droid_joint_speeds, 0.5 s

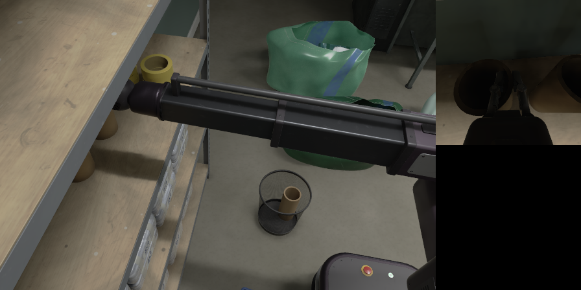R joints -88 213 215 0 -24 0, 94 1085 1156, 4 91 -41, 100 -4 0, 13. Torso joints 737. Camera -421 604 1743, 62 11 -77, 19 -98 2

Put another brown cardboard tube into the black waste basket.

[0.00, -0.015, -0.015, 0.00, 0.15, 0.00, 1.00, 0.000]
